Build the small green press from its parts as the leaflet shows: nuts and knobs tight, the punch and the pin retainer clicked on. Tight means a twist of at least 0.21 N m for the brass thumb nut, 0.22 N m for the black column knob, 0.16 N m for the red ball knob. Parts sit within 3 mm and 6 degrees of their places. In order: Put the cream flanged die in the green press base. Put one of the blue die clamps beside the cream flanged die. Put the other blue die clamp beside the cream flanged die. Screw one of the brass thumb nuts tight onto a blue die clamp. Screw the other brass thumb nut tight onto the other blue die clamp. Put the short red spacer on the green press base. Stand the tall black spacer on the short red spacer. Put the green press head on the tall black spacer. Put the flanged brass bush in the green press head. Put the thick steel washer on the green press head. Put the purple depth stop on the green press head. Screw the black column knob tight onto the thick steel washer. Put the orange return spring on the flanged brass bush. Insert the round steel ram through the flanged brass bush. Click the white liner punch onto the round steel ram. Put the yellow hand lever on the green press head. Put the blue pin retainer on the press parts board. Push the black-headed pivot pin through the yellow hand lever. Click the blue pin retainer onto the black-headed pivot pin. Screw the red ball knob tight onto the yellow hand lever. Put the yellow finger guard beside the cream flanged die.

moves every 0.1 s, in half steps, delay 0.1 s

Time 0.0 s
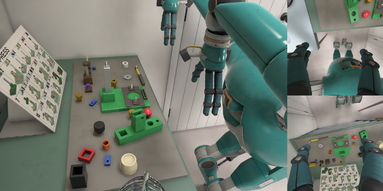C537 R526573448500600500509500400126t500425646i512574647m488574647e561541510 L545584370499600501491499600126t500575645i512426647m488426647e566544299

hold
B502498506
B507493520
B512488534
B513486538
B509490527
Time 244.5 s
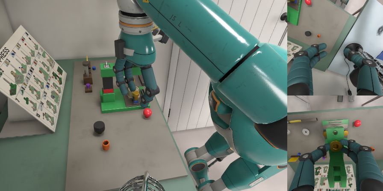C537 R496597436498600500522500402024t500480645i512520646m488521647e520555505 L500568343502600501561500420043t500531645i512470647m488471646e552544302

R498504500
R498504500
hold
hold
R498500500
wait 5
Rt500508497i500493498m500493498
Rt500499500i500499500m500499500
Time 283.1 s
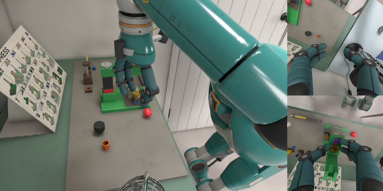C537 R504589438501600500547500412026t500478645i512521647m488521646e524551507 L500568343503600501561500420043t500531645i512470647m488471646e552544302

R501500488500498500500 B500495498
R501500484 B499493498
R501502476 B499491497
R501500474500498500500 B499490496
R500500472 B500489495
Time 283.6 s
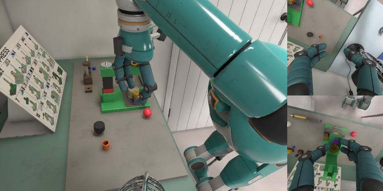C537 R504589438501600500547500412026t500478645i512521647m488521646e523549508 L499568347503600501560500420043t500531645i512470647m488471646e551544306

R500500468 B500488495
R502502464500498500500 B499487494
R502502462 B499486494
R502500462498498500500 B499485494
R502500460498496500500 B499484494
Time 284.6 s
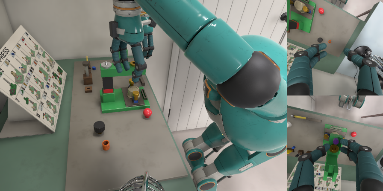C537 R504589438501600500547500412026t500478645i512521647m488521646e517545510 L495568368503600501556499417043t500531645i512470647m488471646e545544324

R502500460498498500500 B499484493
R502500460 B499484494
R502500462500498500500 B499485494
R502500464500496500500 B499486494
R502500466e498492470 B499488495
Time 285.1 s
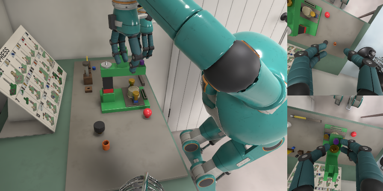C537 R504589438501600500547499412026t500478645i512521647m488521646e516545510 L492568380503600501554499416043t500531645i512470647m488471646e542544335

R500500470500498502500 B500489496
R501500474 B500490496
R501500478 B500491496
R501500482 B499492497
R501500484500498500500 B499494498
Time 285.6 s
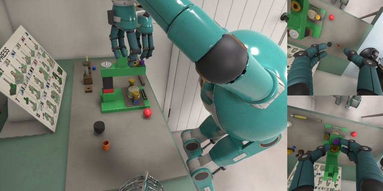C537 R504590438501600500547500412026t500478645i512521647m488521646e516543511 L491568387503600501553499415043t500531645i512470647m488471646e539544342

R501500488 B500496498
hold
R498500498
hold
hold
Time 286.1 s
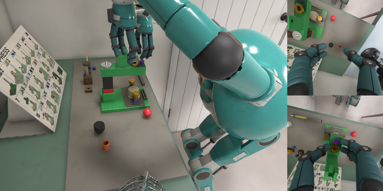C537 R503589438501600500547500412026t500478645i512521647m488521646e516543511 L491568390503600501552499415043t500531645i512470647m488471646e539544344

hold
hold
R500482500t500494500i500506500m500506500 L492518498500506500500t500506500i500494500m500494500
R498462502t500485500i500514500m500515500 L482538497500516500500t500510500i500490500m500489500
R488440509500498500500i500514500 L470564494500526502500
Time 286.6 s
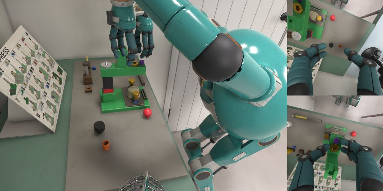C537 R504587438501600500547500412031t500475645i512523647m488523646e516543510 L490571390503600501549499413048t500533645i512468647m488468646e538545344

R475434521500496500500 L460586492500534502500
R448466543500490500500e503500520 L451602491498540502500e479544489
R425506564500486500500e494518538 L447610491500544502500m500499500e478546493
R414528577500484500500e488532545 L445612491500546502500i500499500e478550495
R412534577500484500500e488536541 L447612491500544502500e476552499
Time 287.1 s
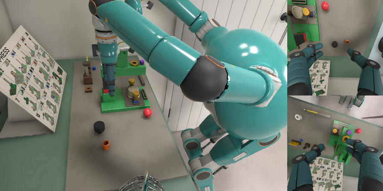C537 R491579449501600500554499416055t500463645i512535647m488535646e517542514 L478596387502600500517500401063t500540645i512461647m488460646e533556341

R414534577500484500500e490534537 L451604491500542504500
R414532577500484502500 L457594490500538504500
R414532575502486502500 L470574494498526502500
R414532575502486502500 L484554497498512502500
R416532575500484502500 L494534500500504502500
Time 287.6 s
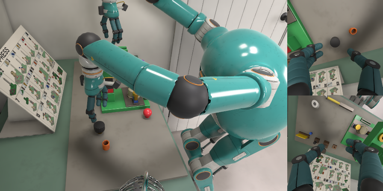C537 R467588469501600500565499424055t500463645i512535647m488536646e514552523 L467620385501600499485499401063t500541645i512460647m488460646e528568342

R416532575500484502500 L500520500
R422530568500484500500e487518487 L500510500
R431528560502486500500 L500504500
R446520547502490502500
R462514532500494502500
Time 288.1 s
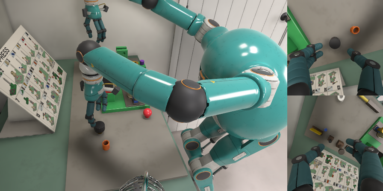C537 R447596487501600500575499434055t500463645i512535647m488536646e510558521 L466624385500600499484499401063t500541645i512460647m488460646e527571341

R475508519500496502500
R484504509
R492502504
hold
hold
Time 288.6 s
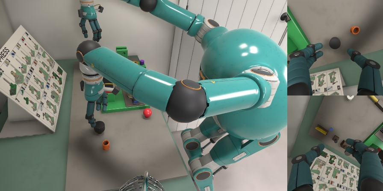C537 R442598491501600499577499436055t500463645i512535647m488536646e508560517 L466624385500600499484499401063t500541645i512460647m488460646e527571341

hold
hold
L502512500t500499500i500501500m500501500
L502526502t500491499i500507499m500507499
L502538502t500497500i500503500m500503500
L502542500500502498500t500492500i500506500m500506500
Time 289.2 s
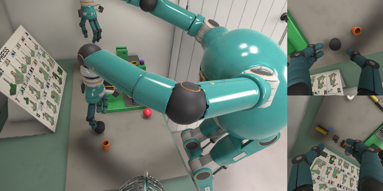C537 R442598491500600500577500436055t500463645i512535647m488536646e508560517 L467628385500600499484499401056t500537645i512463646m488463646e527572341

L502540500t500482496i500514498m500514498
L500532500t500501500i500501500m500501500
L500522500
L500514500t500511502i500493501
L500508500t500505501
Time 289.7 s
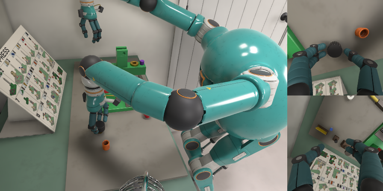C537 R442598491500600500577500436055t500463645i512535647m488536646e508560517 L467636385501600499483499401049t500534645i512468646m488467646e526576340

hold
hold
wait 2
L502498500500498502500t500495500i500505500m500504500
L504496502
Lt500499500i500501500m500500501
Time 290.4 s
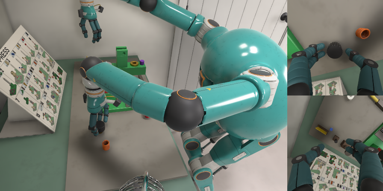C537 R442598491500600500577500436055t500463645i512535647m488536646e508560517 L467637385500600499484499401050t500534645i512467646m488467646e527577340

Lt500493498i500505499m500506499
Lt500498500i500501500m500502500
Lt500494499i500505499m500505499
Lt500498501i500503501m500503501
Lt500496501i500504501m500504501
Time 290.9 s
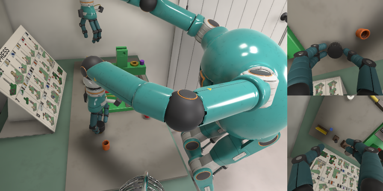C537 R442598491500600500577500436055t500463645i512535647m488536646e508560517 L467636385500600499484499401040t500529645i512472646m488471646e527576339

Lt500497501i500504501m500504501
Lt500495500i500505500m500505500
Lt500501500i500506500m500501500
Lt500501500i500506500
Lt500493498i500504499m500506499
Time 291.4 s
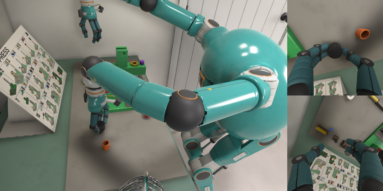C537 R442598491500600500577500436055t500463645i512535647m488536646e508560517 L467636385500600499484499401035t500527646i512477647m488474647e527576339

Lt500484495i500507497m500510497
L500498500t500487497i500505498m500508498
L500482500t500487496i500508497m500509497e502486502
L500462500t500487496i500509497m500510497e500476506
L498434500m500511497e506470504
